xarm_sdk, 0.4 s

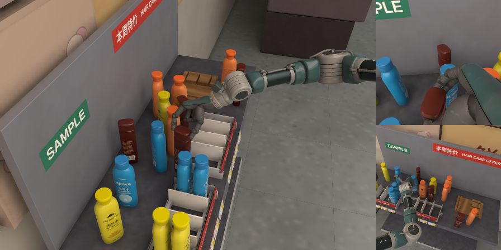R 664 72 233, 1 63 -78, 100 -2 0, 49, tips 15 16 124, 23 79 125, 6 79 125, -10 40 60, -21 39 54. Base. Camera 193 752 975, 42 -63 -65, -83 -56 1
arm.set_servo_cartesian([664.2, 72.3, 232.7, 179.9, -39.2, 89.1])
arm.set_gripper_position(431)
arm.move_thumb(14.7, 15.7, 124.3)
arm.move_index(23.3, 79.3, 125.2)
arm.move_middle(6.1, 79.4, 125.0)
arm.move_ring(-9.6, 39.7, 60.1)
arm.move_little(-20.6, 39.2, 54.4)
base.move(0.0, 0.0, 0.0)

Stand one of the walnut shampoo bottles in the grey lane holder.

arm.set_servo_cartesian([665.6, 32.4, 285.9, 178.9, -39.5, 60.3])
arm.set_gripper_position(299)
arm.move_thumb(17.0, 38.8, 120.0)
arm.move_index(22.5, 68.3, 123.9)
arm.move_middle(6.1, 68.6, 122.6)
arm.move_ring(-9.6, 40.2, 57.5)
arm.move_little(-21.0, 40.2, 51.3)
base.move(0.2, -0.2, 0.0)
